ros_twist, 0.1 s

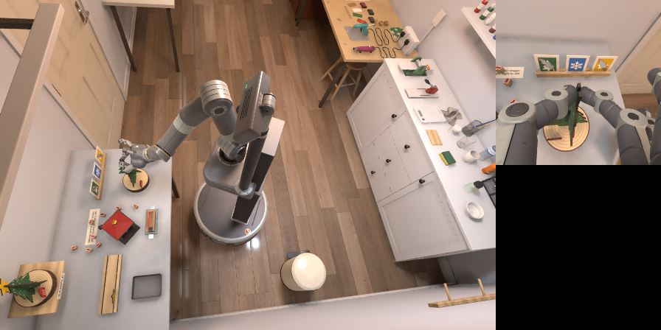R 543 230 268, 79 17 -59, 28 -95 11, 0, tips 0 -12 174, 30 95 176, 0 9 177, -30 94 176. Base. Camera -83 646 1477, 3 -45 -89, -95 -30 12

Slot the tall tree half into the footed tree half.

twist: {linear: {x: -0.001, y: -0.005, z: -0.088}, angular: {x: 0.00, y: 0.00, z: 0.00}}
gripper: {position: 0.000}
thumb: {thumb_x: 0.000, thumb_y: 0.000, thumb_z: 0.000}
index: {index_x: 0.000, index_y: 0.000, index_z: 0.000}
middle: {middle_x: 0.000, middle_y: 0.000, middle_z: 0.000}
ring: {ring_x: 0.000, ring_y: 0.000, ring_z: 0.000}
cmd_vel: {linear: {x: 0.000, y: 0.000}, angular: {z: 0.00}}
